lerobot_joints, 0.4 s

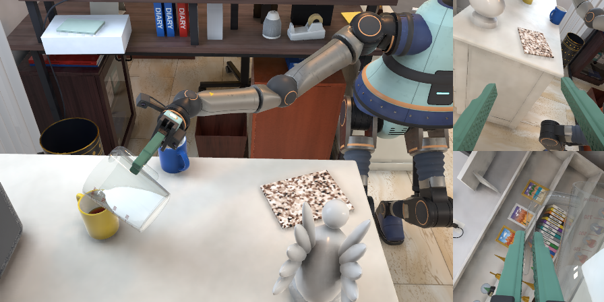R joints 53 51 32 38 -108 41 -3, 566 -780 254, 94 -33 2, -12 -41 -90, 9. L joints 60 42 -40 92 -61 76 -23, 468 81 216, -4 -91 -41, -89 -15 43, 80. Torso joints 181. Camera 1149 -593 813, -75 -2 -66, -3 100 0
{"right_j1.pos": 53.1, "right_j2.pos": 50.6, "right_j3.pos": 32.4, "right_j4.pos": 37.9, "right_j5.pos": -108.5, "right_j6.pos": 40.7, "right_j7.pos": -3.2, "right_grip.pos": 12, "left_j1.pos": 60.3, "left_j2.pos": 42.1, "left_j3.pos": -40.5, "left_j4.pos": 92.0, "left_j5.pos": -60.6, "left_j6.pos": 76.0, "left_j7.pos": -23.1, "left_grip.pos": 100, "t1.pos": 181.5}

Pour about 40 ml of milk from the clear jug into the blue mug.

{"right_j1.pos": 54.3, "right_j2.pos": 51.3, "right_j3.pos": 33.1, "right_j4.pos": 35.6, "right_j5.pos": -107.2, "right_j6.pos": 41.1, "right_j7.pos": -3.1, "right_grip.pos": 0, "left_j1.pos": 60.2, "left_j2.pos": 42.2, "left_j3.pos": -40.4, "left_j4.pos": 92.1, "left_j5.pos": -60.5, "left_j6.pos": 76.0, "left_j7.pos": -23.1, "left_grip.pos": 100, "t1.pos": 181.6}
